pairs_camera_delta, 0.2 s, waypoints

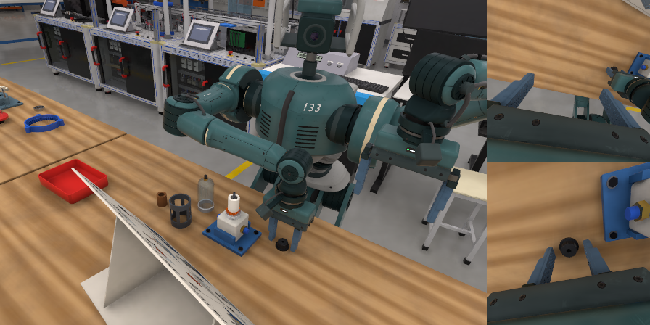R 95 187 744, -5 86 51, -83 -32 46, 48. L 259 64 534, -6 85 52, -83 -33 46, 110. Base. Camera 560, 6 -85 -52

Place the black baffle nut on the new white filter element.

R: position x=+0 y=+0 z=+0 rotation rx=+0.5 ry=+0.0 rz=+0.0 grip=-40 | base forward=+0 left=+0 turn_left=+0.0
